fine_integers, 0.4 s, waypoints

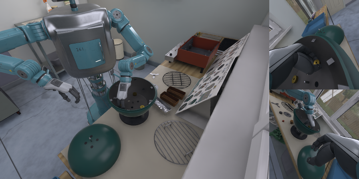R 479 -139 1003, 6 8 -99, 54 84 10, 33, tips 15 23 124, 23 71 125, 7 71 125. L 524 99 900, 0 -6 -100, -89 45 -3, 15, tips 21 -33 124, 24 -65 126, 4 -60 124. Base. Camera 1033 8 1492, -69 23 -68, 37 93 -5
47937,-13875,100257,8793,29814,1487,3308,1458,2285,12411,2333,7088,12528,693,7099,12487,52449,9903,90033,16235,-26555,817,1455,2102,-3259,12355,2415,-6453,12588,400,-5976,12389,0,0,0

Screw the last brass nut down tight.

47929,-13917,100254,8792,29815,1492,3277,1469,2277,12413,2326,7118,12526,691,7105,12484,52369,9600,90100,16524,-26270,758,2022,2127,-2930,12392,2347,-6825,12606,372,-6321,12415,-2,6,2
